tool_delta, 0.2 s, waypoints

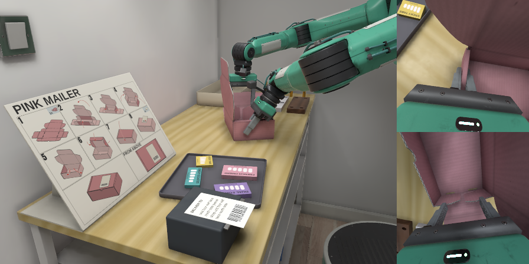R 170 326 1244, -2 100 1, -100 -2 -6, 80. L 159 369 1018, -57 82 -3, -6 0 100, 9. Base. Camera 407, -1 34 94, 100 4 0

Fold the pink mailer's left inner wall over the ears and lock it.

R497499511501499499501 L486499522498500501499 B500499500
